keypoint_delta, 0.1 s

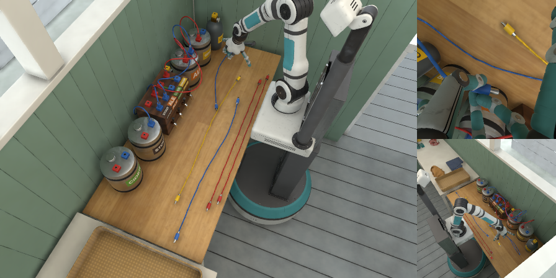R 127 1207 1277, -15 96 24, -74 6 -67, 20, tips 0 -12 145, 112 -36 129, -15 8 133, -24 0 142, -102 -33 138. Base. Camera 1395, 0 86 51, 100 0 0

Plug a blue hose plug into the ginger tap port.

R464554508518510459528507462t500531473i500500500m508481492r534487480l498500500 B500500500
